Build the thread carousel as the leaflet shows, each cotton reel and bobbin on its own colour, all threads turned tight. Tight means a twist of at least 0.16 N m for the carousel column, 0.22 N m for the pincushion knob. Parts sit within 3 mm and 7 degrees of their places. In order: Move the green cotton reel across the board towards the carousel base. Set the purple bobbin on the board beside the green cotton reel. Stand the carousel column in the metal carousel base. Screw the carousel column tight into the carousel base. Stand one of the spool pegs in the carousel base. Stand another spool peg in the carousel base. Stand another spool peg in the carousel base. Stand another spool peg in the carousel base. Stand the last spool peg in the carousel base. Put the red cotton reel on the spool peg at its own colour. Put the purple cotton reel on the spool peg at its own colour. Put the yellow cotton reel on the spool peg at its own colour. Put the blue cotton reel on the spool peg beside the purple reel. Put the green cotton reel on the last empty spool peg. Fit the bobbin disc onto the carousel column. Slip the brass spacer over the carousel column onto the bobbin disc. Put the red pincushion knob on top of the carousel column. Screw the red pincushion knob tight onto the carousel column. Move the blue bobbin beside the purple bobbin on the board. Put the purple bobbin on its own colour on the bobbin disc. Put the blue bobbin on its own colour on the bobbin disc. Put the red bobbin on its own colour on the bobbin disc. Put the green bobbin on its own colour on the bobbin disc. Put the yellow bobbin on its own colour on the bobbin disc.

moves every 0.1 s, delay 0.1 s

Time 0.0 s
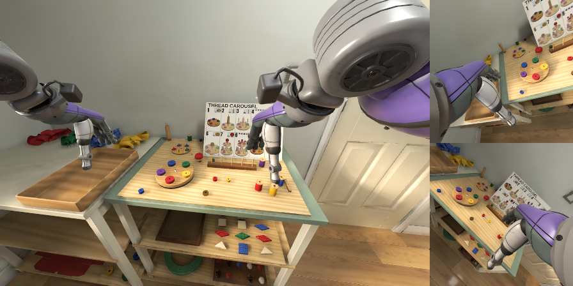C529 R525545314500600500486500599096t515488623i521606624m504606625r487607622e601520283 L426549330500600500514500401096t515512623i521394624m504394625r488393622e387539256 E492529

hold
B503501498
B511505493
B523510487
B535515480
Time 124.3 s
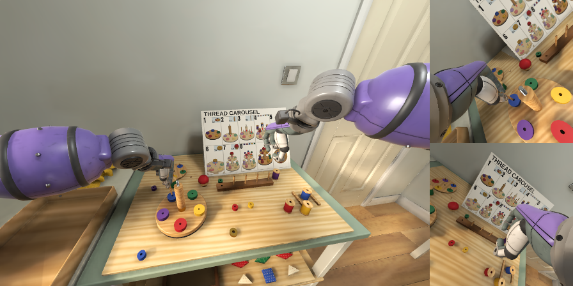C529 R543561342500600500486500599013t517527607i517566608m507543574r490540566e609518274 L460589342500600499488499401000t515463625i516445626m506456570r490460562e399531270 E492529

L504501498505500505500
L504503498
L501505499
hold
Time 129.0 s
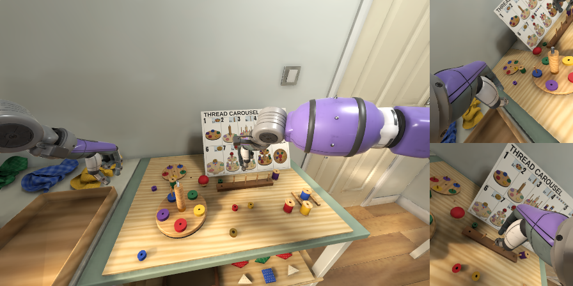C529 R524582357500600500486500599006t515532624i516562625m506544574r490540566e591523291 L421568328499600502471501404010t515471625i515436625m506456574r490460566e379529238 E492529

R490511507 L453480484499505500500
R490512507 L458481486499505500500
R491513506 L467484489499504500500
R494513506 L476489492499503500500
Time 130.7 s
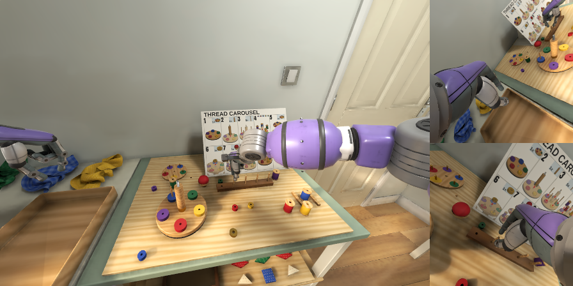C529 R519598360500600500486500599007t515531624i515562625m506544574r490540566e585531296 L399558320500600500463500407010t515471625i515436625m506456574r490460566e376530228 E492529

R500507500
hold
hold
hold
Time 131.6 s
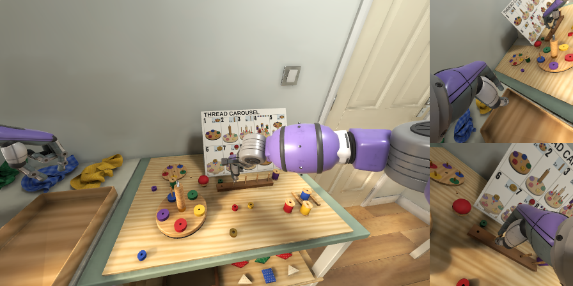C529 R519600360500600500486500599000t515537625i516557626m506544574r490540566e585531296 L399558320500600500463500407010t515471625i515436625m506456574r490460566e376530228 E492529

Rt500502500
Rt500503499i501496499m500500499r500500499
Rm500500497r500500498
Ri500498498r500500497
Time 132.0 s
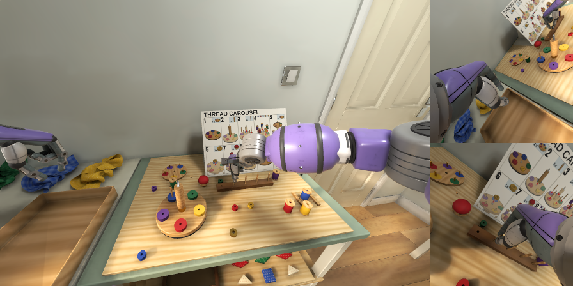C529 R519600360500600500486500599000t515538625i516555626m506544574r490540566e585531296 L399558320500600500463500407010t515471625i515436625m506456574r490460566e376530228 E492529

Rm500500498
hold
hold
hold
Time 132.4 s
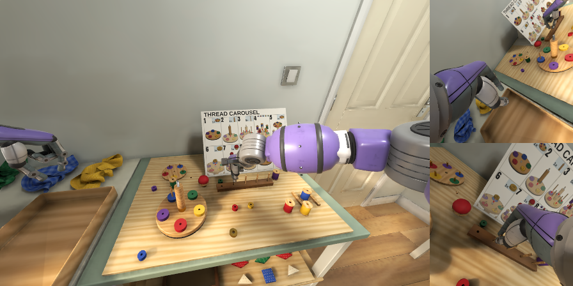C529 R519600360500600500486500599000t515538625i516556625m506544571r490540563e585531296 L399558320500600500463500407010t515471625i515436625m506456574r490460566e376530228 E492529

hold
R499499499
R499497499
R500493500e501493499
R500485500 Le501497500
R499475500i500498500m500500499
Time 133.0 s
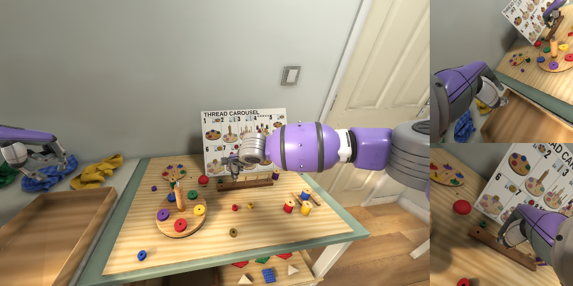C529 R519597360500600500486500599000t515539624i516554625m506544571r490540563e585528296 L399558320500600500463500407010t515471625i515436625m506456574r490460566e376529228 E492529

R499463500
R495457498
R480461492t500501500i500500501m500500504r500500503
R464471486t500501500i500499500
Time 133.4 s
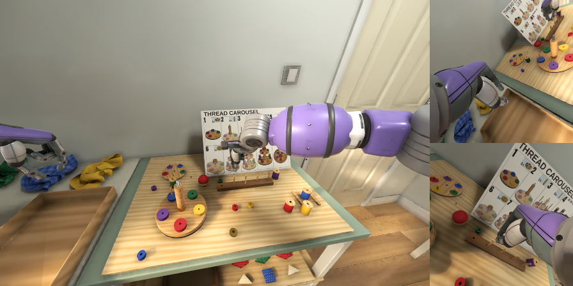C529 R517582359500600501486500599000t515540624i516554625m506544571r490540563e584521295 L399557320500600500463500407010t515471625i515436625m506456574r490460566e376528228 E492529

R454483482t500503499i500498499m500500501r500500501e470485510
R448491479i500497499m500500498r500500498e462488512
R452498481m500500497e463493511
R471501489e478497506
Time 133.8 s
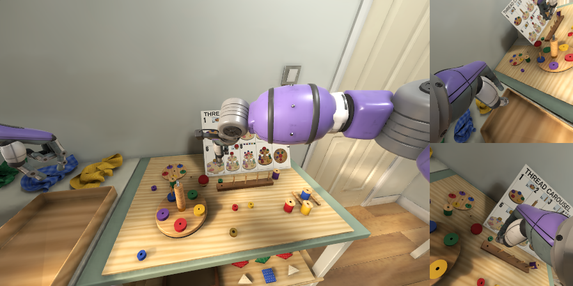C529 R498575351501600500486500599000t515541624i516553625m506544572r490540564e570516300 L399557320500600500463500407010t515471625i515436625m506456574r490460566e376528228 E492529

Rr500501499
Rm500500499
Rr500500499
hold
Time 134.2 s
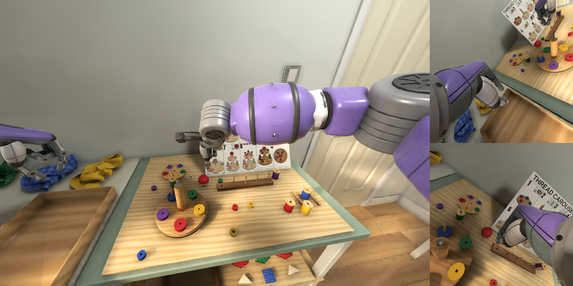C529 R493576350500600500486500599000t515541624i516553625m506544570r490541563e568516300 L399557320500600500463500407010t515471625i515436625m506456574r490460566e376528228 E492529

hold
R503502501t501500500i500500499m500500501r500500501
R508504503t500495500i499505500m500500503r500500502
R515507506t500491500i499508500m500499503r500500503
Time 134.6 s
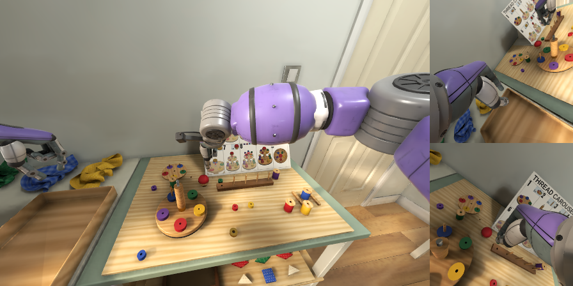C529 R494576350500600500486500599000t515540624i516554625m506544571r490541563e569517300 L399557320500600500463500407010t515471625i515436625m506456574r490460566e376528228 E492529

R522510509i499508500m500500502r500500503
R531514512m500500501
R537517515m500500501
R539518515
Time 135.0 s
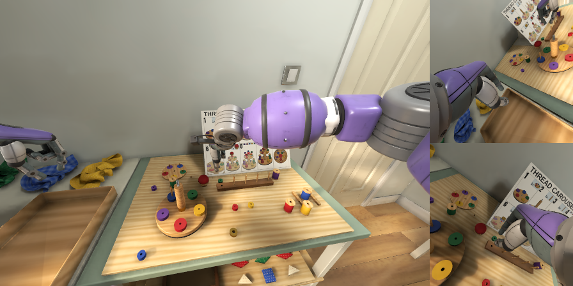C529 R505581354500600500486500599006t515532624i516562625m506544574r490541566e578521298 L399557320500600500463500407010t515471625i515436625m506456574r490460566e376528228 E492529

R536518514
R528519511
R517520507
R508516503
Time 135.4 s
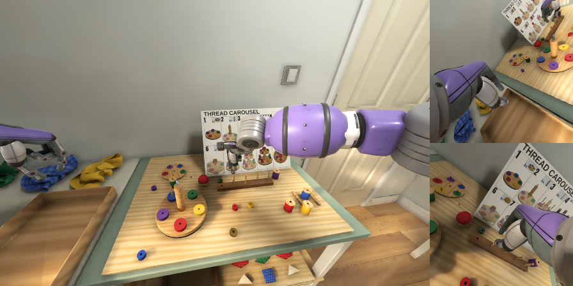C529 R517588359500600500486500599006t515532624i515562625m506544574r490541566e584525296 L399557320500600500463500407010t515471625i515436625m506456574r490460566e376528228 E492529

R502511501
hold
hold
hold
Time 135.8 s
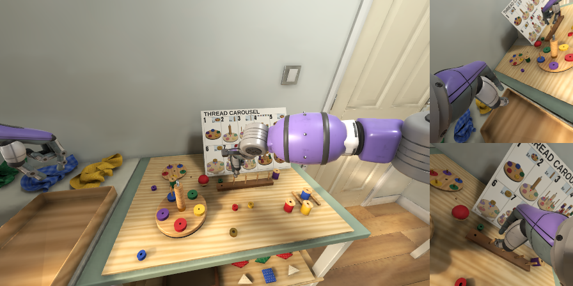C529 R519592360500600500486500599006t515532624i515562625m506544574r490541566e585527296 L399557320500600500463500407010t515471625i515436625m506456574r490460566e376528228 E492529

R500505500
R500511500e497502502
R500515500
R500514500
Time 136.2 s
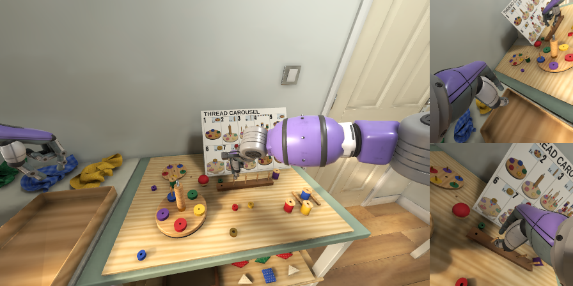C529 R519596360500600500486500599006t515532624i515562625m506544574r490541566e584528296 L399557320500600500463500407010t515471625i515436625m506456574r490460566e376528228 E492529

R500512499
R500506500
R500502500
hold
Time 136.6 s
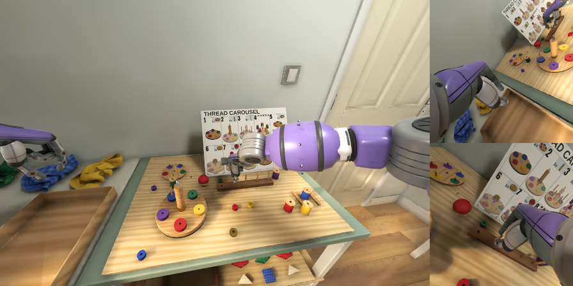C529 R519599360500600500486500599006t515532624i515562625m506544574r490541566e584530296 L399557320500600500463500407010t515471625i515436625m506456574r490460566e376528228 E492529

hold
Rt500502501i500499501
Rt500504501i500497501
Rt500505500i501496500
Rt500506500i501493500
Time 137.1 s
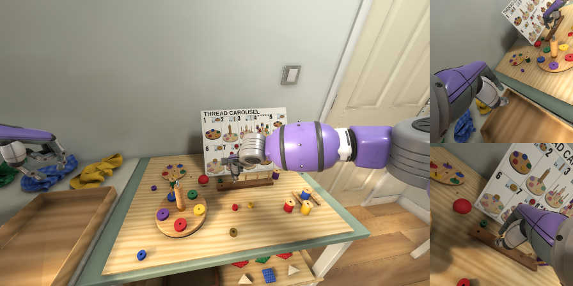C529 R519599360500600500486500599001t515535625i516559626m506544574r490541566e584530296 L399557320500600500463500407010t515471625i515436625m506456574r490460566e376528228 E492529

Rt500506500i501494500
Rt500505500i501494500
Rt500503499i500496499
Rt500503498i500495498m500500498r500500498
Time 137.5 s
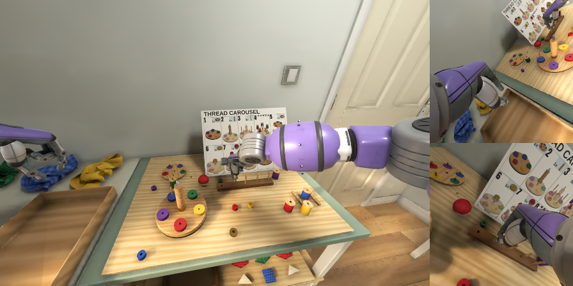C529 R519599360500600500486500599000t515538625i516556627m506544574r490541566e584530296 L399557320500600500463500407010t515471625i515436625m506456574r490460566e376528228 E492529

Ri500496498m500500497r500500497
Ri501499499m500500497
Ri500500499
hold
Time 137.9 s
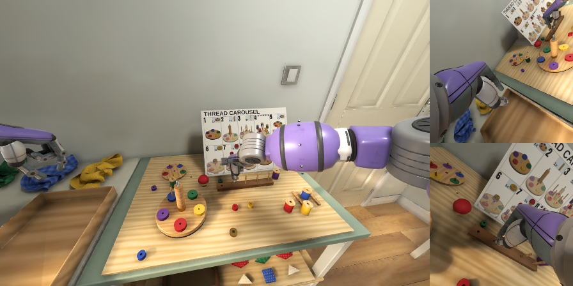C529 R519599360500600500486500599000t515536625i517552626m506544571r490541563e584530296 L399557320500600500463500407010t515471625i515436625m506456574r490460566e376528228 E492529

hold
R500499501
R500497502
R499495502
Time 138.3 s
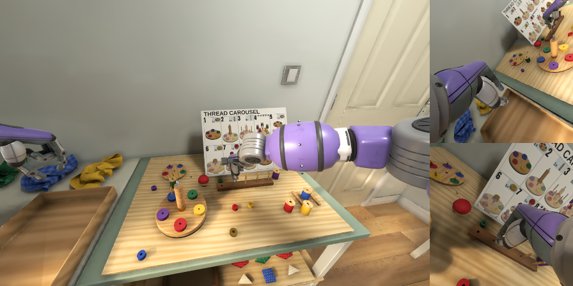C529 R519599360500600500486500599000t515536625i516552626m506544571r490541563e584530296 L399557320500600500463500407010t515471625i515436625m506456574r490460566e376528228 E492529

R499493501
R500492500
R501491500
R500490500
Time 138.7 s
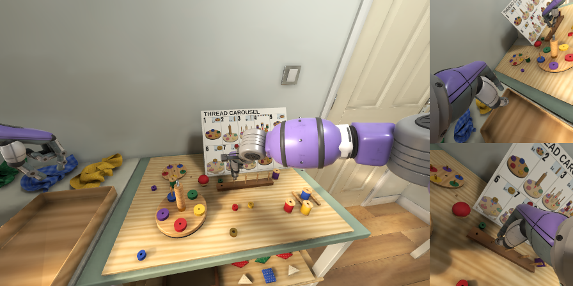C529 R519596361500600500486500599000t515536625i516552626m506544571r490541563e584529296 L399557320500600500463500407010t515471625i515436625m506456574r490460566e376528228 E492529

R500490500t502506498m500500499r500500499
R500493500
hold
hold
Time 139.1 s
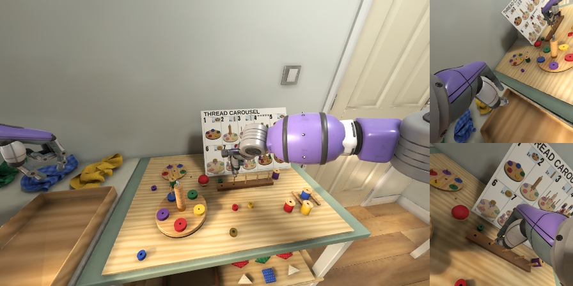C529 R519593361500600500486500599000t515536625i516552626m506544570r490541562e585527296 L399557320500600500463500407010t515471625i515436625m506456574r490460566e376528228 E492529

hold
R499495500
R498490499
R489487495
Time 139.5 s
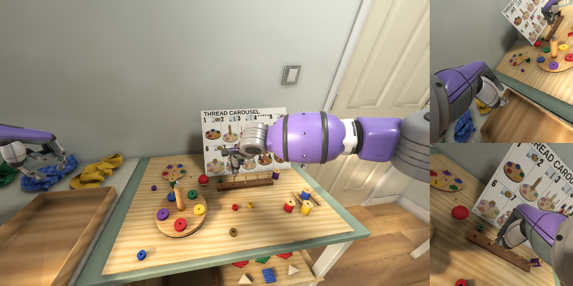C529 R519591360500600500486500599000t515536625i516552626m506544570r490541562e585526296 L399557320500600500463500407010t515471625i515436625m506456574r490460566e376528228 E492529

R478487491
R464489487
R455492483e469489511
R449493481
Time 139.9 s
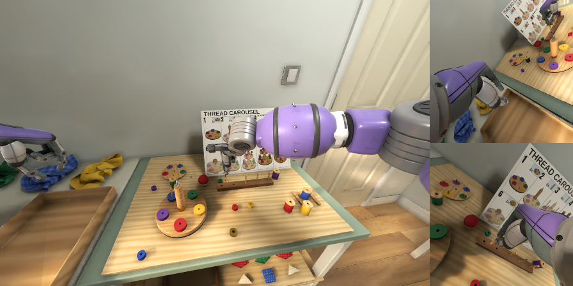C529 R505586355500600500486500599000t515536625i516552626m506544570r490541562e576523299 L399557320500600500463500407010t515471625i515436625m506456574r490460566e376528228 E492529

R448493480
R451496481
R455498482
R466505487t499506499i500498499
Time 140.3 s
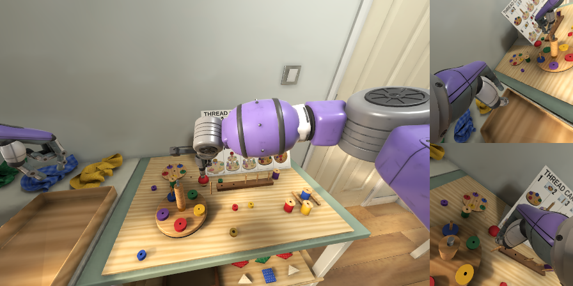C529 R485584347501600500486500599000t516538624i517550625m506544570r490541562e560521303 L399557320500600500463500407010t515471625i515436625m506456574r490460566e376528228 E492529

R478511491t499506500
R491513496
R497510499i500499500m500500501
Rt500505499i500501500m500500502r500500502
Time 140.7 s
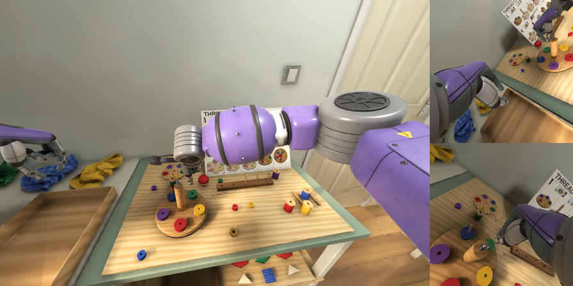C529 R479589345501600500486500599000t515539625i517550625m506544570r490541562e554523304 L399557320500600500463500407010t515471625i515436625m506456574r490460566e376528228 E492529

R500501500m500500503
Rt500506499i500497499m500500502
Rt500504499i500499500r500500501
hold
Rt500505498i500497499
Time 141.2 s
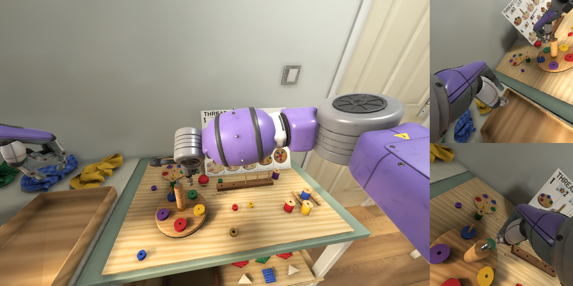C529 R479589345500600500486500599000t515540625i516552626m506543573r490541565e554523304 L399557320500600500463500407010t515471625i515436625m506456574r490460566e376528228 E492529

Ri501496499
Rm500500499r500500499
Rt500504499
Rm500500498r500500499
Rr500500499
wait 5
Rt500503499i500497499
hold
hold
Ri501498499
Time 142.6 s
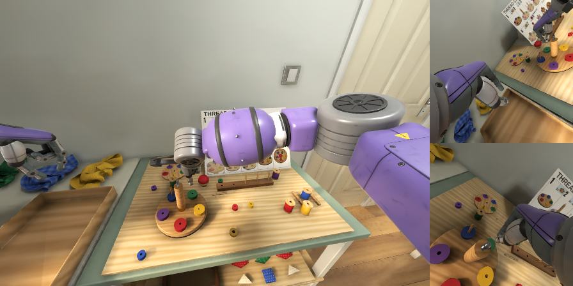C529 R479589345500600500486500599000t515540625i517551625m506543571r490541563e555523304 L399557320500600500463500407010t515471625i515436625m506456574r490460566e376528228 E492529

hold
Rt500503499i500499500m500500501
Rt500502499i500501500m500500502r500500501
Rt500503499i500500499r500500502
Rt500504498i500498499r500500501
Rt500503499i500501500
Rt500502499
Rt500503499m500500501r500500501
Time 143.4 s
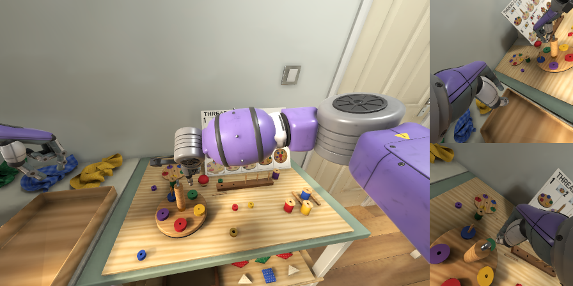C529 R479589345500600500486500599000t515539625i517550625m506543573r490541565e555523304 L399557320500600500463500407010t515471625i515436625m506456574r490460566e376528228 E492529

hold
hold
hold
hold
hold
hold
hold
hold
hold
hold
hold
hold
hold
hold
hold
hold
hold
hold
hold
hold
hold
hold
hold
hold
hold
Rt500503499
hold
hold
hold
hold
hold
Rm500500499
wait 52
Ri500502500
hold
hold
hold
hold
hold
hold
hold
hold
hold
hold
hold
hold
hold
hold
hold
hold
hold
hold
hold
hold
hold
hold
hold
hold
hold
hold
hold
hold
hold
hold
hold
hold
hold
hold
hold
hold
hold
hold
hold
hold
hold
hold
hold
hold
hold
hold
hold
hold
hold
hold
Rt500497500i499510502
Rt500483502i498529503m500500501
Rt498463502i498541502
Rt500456498i499547496m500500501
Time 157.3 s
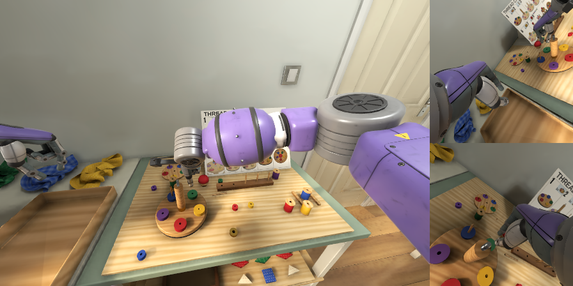C529 R479589345500600500486500599023t514521627i516574629m506543573r490541565e555523304 L399557320500600500463500407010t515471625i515436625m506456574r490460566e376528228 E492529

Rt501468496i500531495m500500501r500500501
Rt501482496i500517496
Ri500506498
Rt500497499
